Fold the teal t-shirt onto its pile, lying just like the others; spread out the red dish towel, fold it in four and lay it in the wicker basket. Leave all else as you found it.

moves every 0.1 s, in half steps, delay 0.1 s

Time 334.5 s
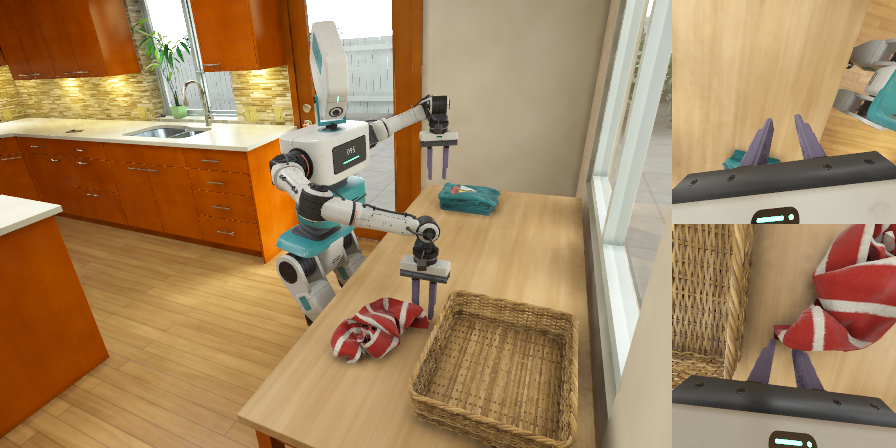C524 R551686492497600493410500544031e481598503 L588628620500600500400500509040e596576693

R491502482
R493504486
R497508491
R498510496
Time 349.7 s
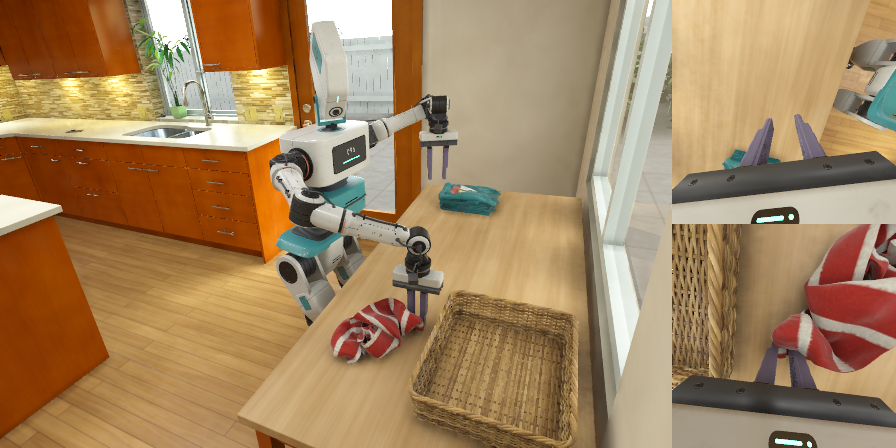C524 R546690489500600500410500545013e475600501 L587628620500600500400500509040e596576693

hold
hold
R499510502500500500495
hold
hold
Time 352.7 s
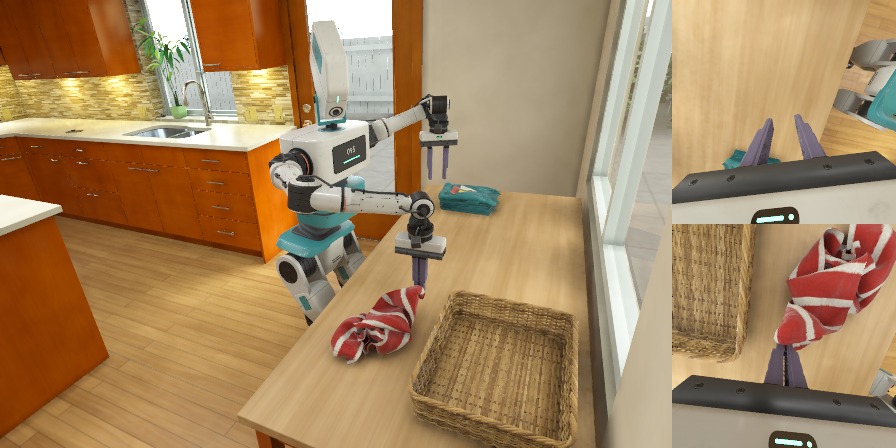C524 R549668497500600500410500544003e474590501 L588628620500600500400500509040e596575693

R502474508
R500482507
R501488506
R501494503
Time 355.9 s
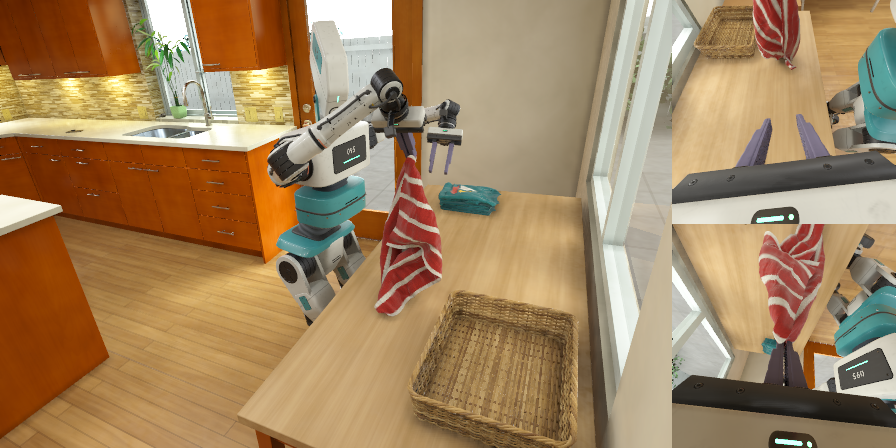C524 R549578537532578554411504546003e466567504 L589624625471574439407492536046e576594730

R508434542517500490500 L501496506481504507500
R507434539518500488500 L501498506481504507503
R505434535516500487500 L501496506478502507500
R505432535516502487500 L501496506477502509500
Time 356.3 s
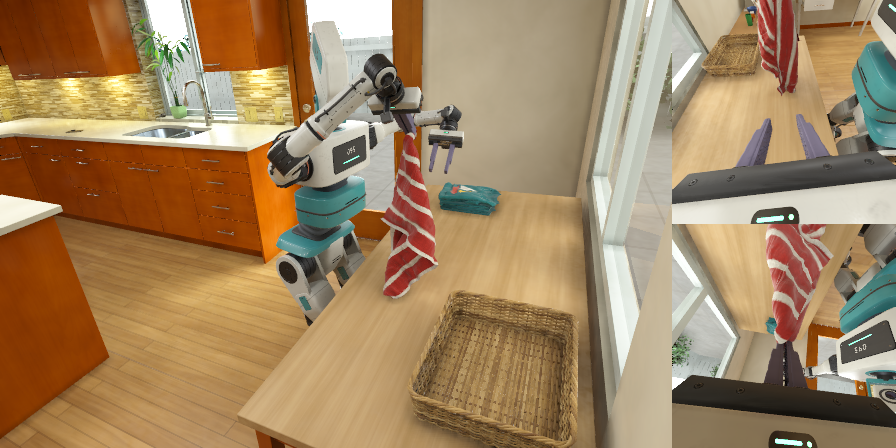C524 R551564546538568563412506547003e466565505 L589623626465562430408493540046e571596734

R505430535516502487500 L500496507477502509500
R506430533516502487500e498486506 L501496506476502508500
R508430532516502487500e500484507 L500496507476502508500
R508430532516502487500e508494506 L502496508476502508500
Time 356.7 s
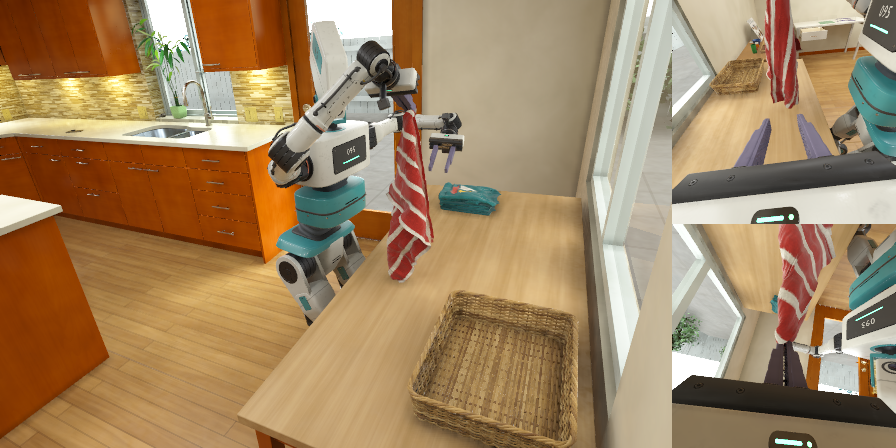C524 R552548554545556570413509549003e467562507 L590622627461546420409496542049e566597737

R506430531515500486500e517500504 L503496507477500509500
R507432529515500486500 L501496506478502507500
R506436526515502488500 L500496507479502505500
R504444522512502489500 L500496507481502507500
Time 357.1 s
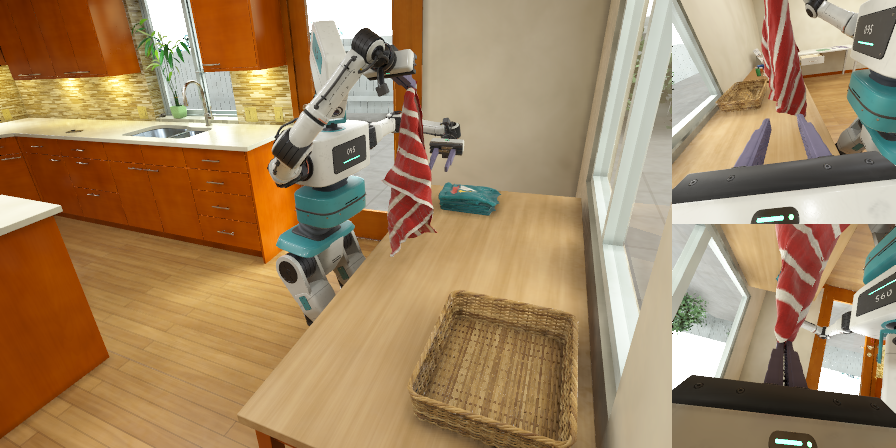C524 R553533560550543575414512550003e470561508 L590621629458529414410498544049e564598739

R503456517510500490500 L501498506487500505500
R502470511507500493500 L501498503491500503500
R501486506
hold
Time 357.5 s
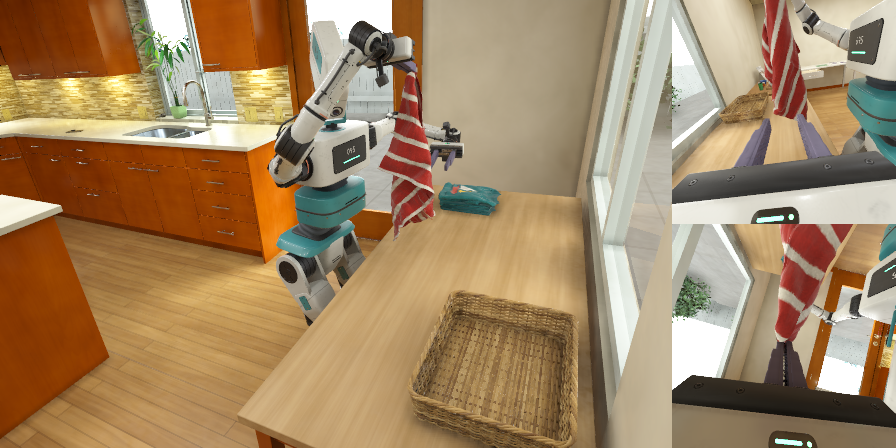C524 R554524564553534578415513552003e471559509 L590621630457518412410500544049e563598739

R501500498
hold
hold
hold
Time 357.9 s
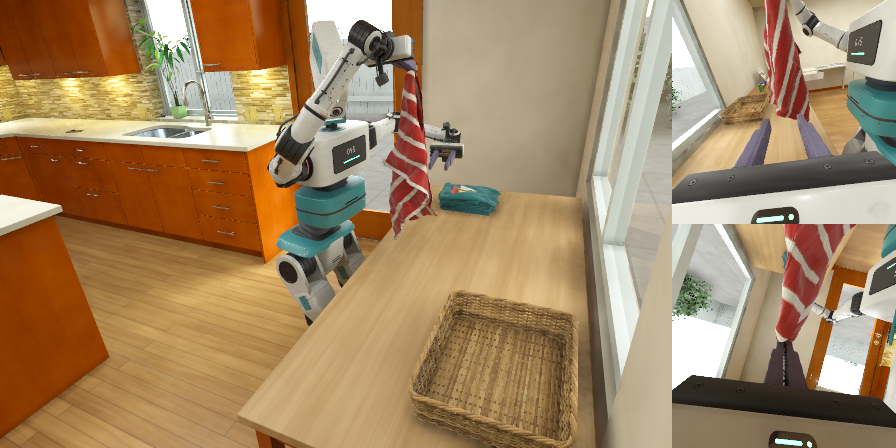C524 R554523564553533578416514552003e471559509 L590621630456517412410500544049e563598739

hold
hold
hold
hold
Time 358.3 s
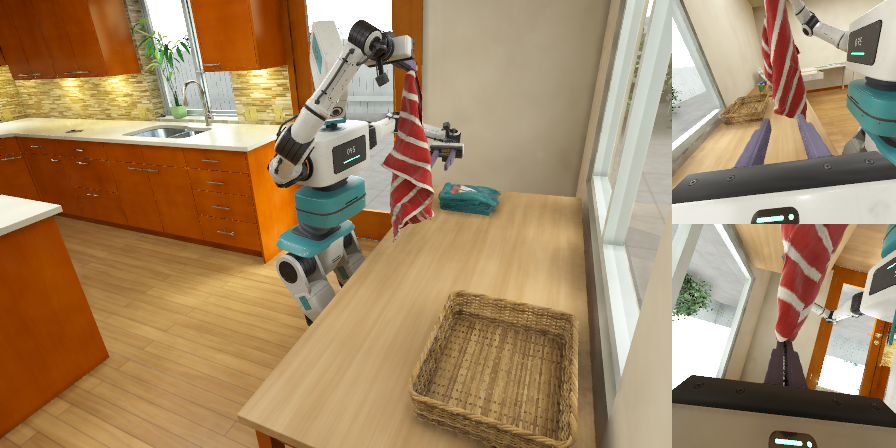C524 R554523564553533578416513552003e471559509 L590621630456517412410500544049e563598739

hold
hold
hold
hold
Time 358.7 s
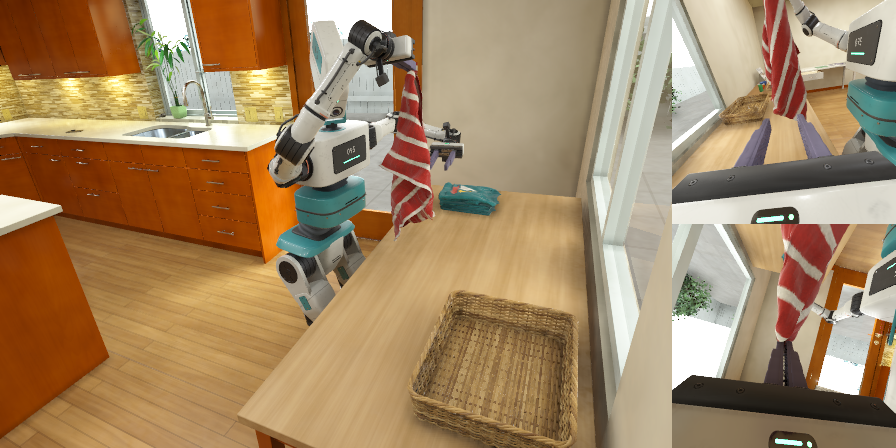C524 R554523564553533578416513552003e471559509 L590621630456517412410500544049e563598739

hold
hold
hold
hold
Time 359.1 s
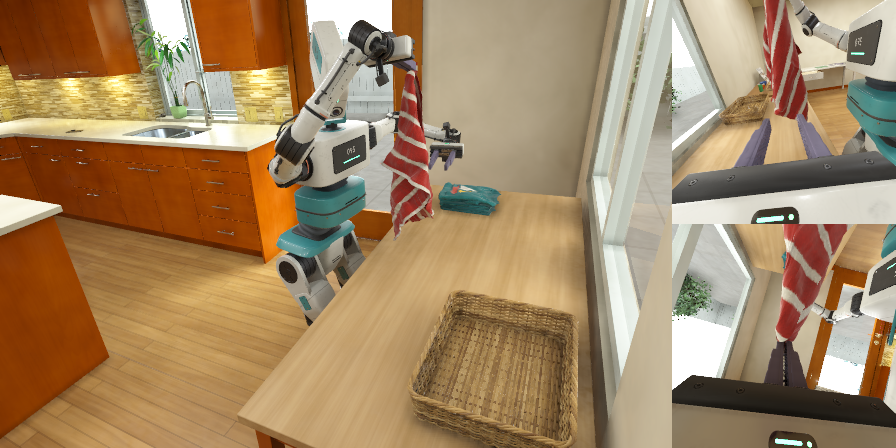C524 R554523564553533578416513552003e471559509 L590621630456517412410500544049e563598739

hold
hold
hold
hold
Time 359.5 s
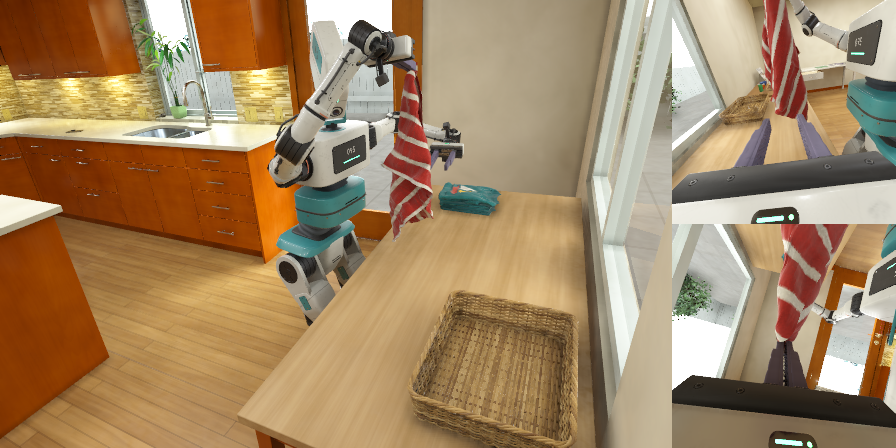C524 R554523564553533578416513552003e471559509 L590621630456517412410500544049e563598739

hold
hold
hold
hold
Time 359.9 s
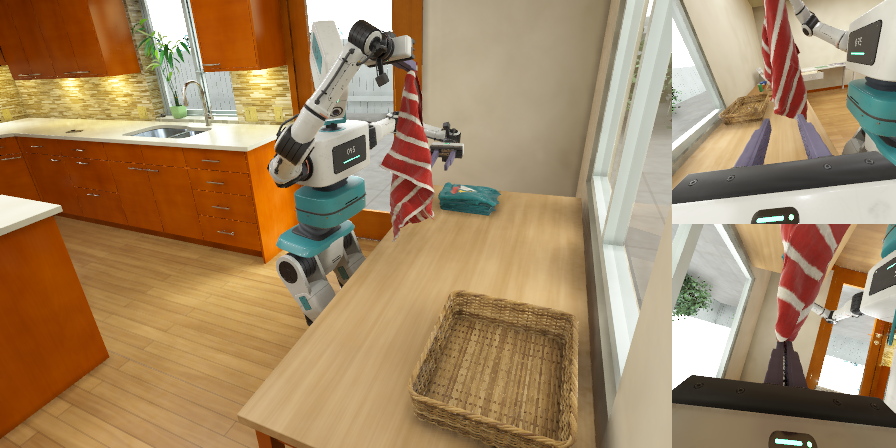C524 R554523564553533578416513552003e471559509 L590621630456517412410500544049e563598739

hold
hold
hold
hold
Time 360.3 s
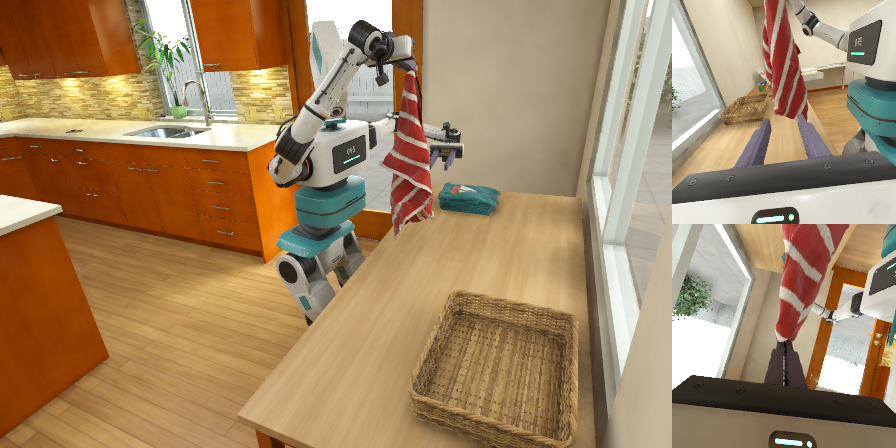C524 R554523564553533578416513552003e471559509 L590621630456517412410500544049e563598739

hold
hold
hold
hold
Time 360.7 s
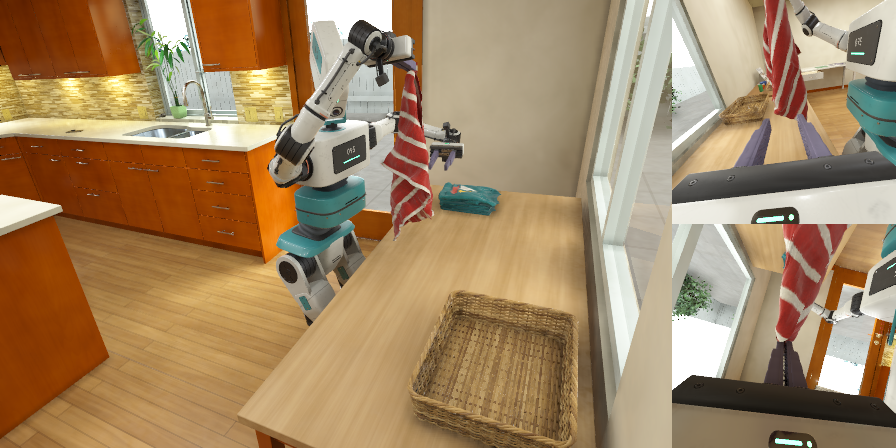C524 R554523564553533578416513552003e471559509 L590621630456517412410500544049e563598739

hold
hold
hold
hold
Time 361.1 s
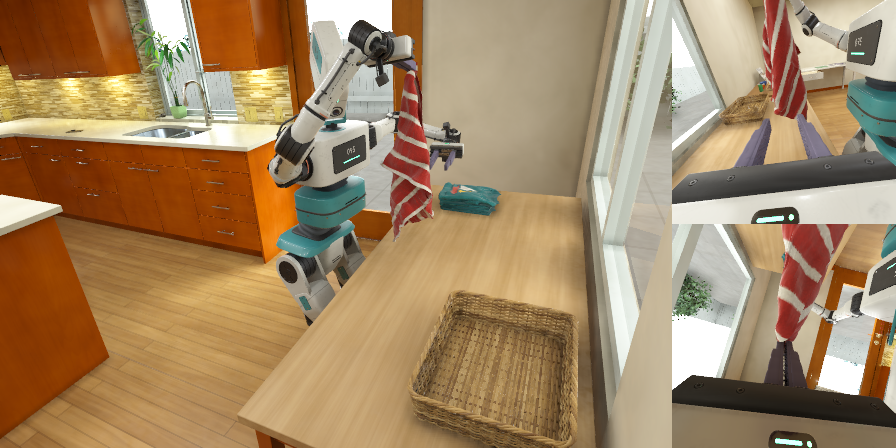C524 R554523564553533578416513552003e471559509 L590621630456517412410500544049e563598739

hold
hold
hold
hold
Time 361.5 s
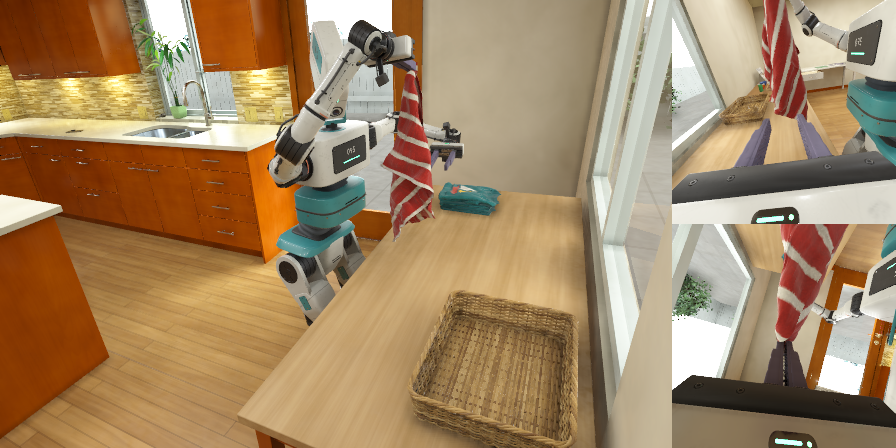C524 R554523564553533578416513552003e471559509 L590621630456517412410500544049e563598739

hold
R501500498496500499500
R504502498491500496500
R506502499485498494500
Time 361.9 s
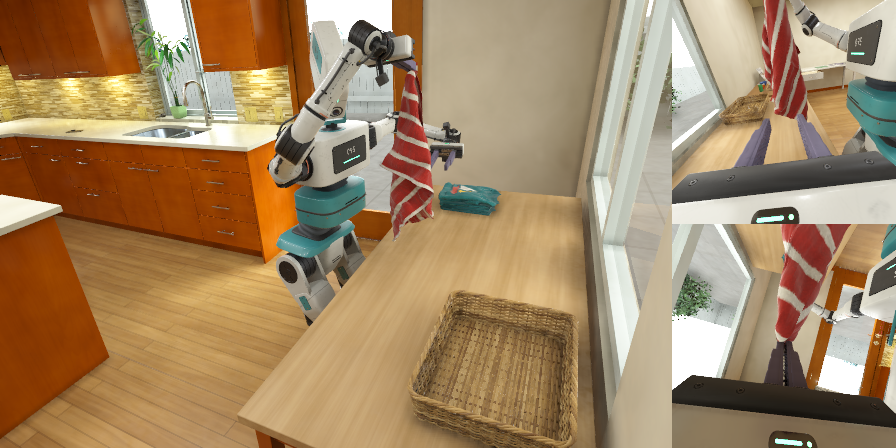C524 R554523564553534577416514552003e471559510 L590621630456518412410500544049e563598739

R505504496481496492500
R509504494475496490500
R509504494472496491500
R509506494471496490500 L500500500
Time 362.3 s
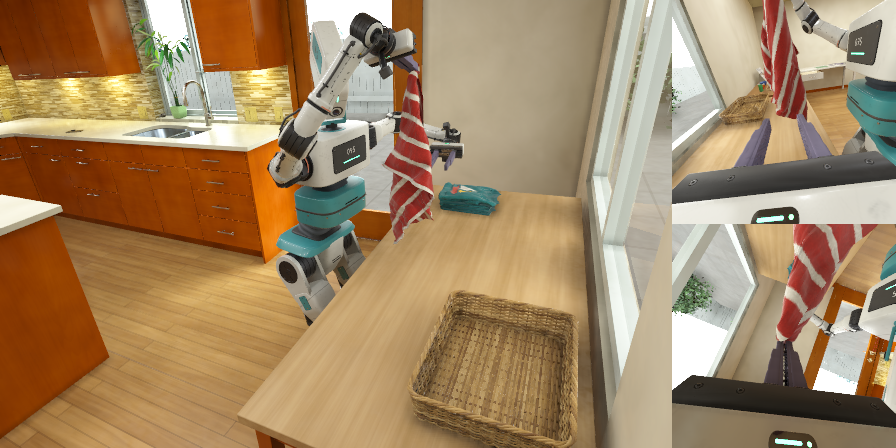C524 R556524563554542573416526547003e474555512 L590621630456518412410500544049e563598739

R509506494472496488500
R510504492472496488500
R510504492471498490500
R509506494471498490500
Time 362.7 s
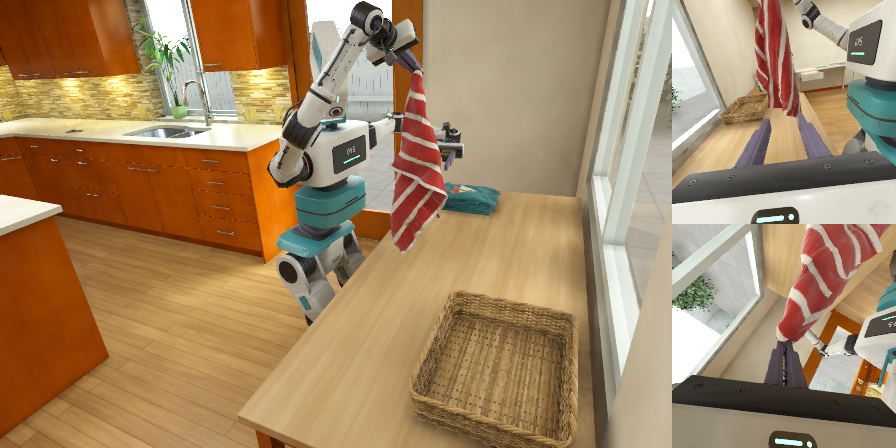C524 R558525562556552565417543537003e476551517 L590621630456518412410500544049e563598739

R509504494471496490500
R509504494471496490500e498480518
R509504494472496488500e494482515
R508504496470496487500e497486512
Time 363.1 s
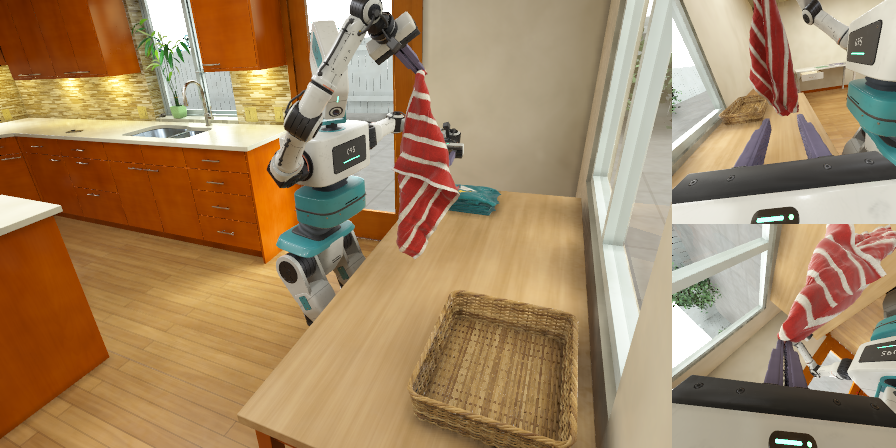C524 R560526560559561554420556524003e477546521 L590621630456517412410500544049e563598739

R509504494471496490500e497488512
R509504494471496490500
R509504494471496490500
R508504496472496488500
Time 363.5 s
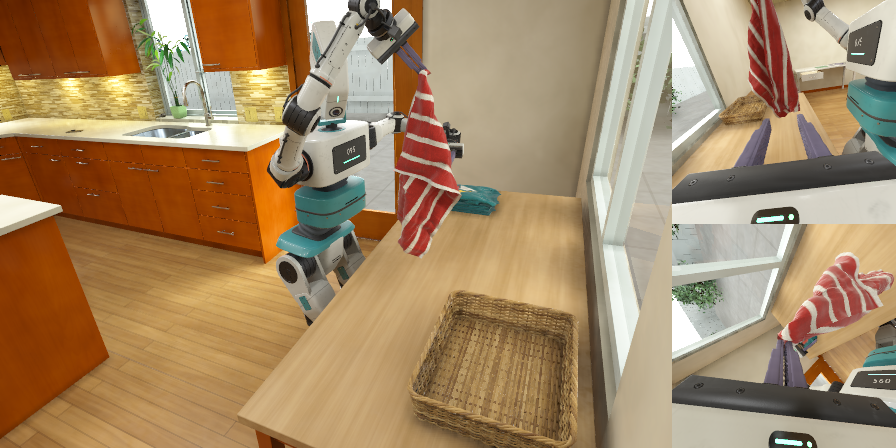C524 R562527559563566542425566507003e476543523 L590621630456517412410500544049e563598739

R508502496472496488500
R506502495472496488500
R508502496471496490500
R509502494471494490500
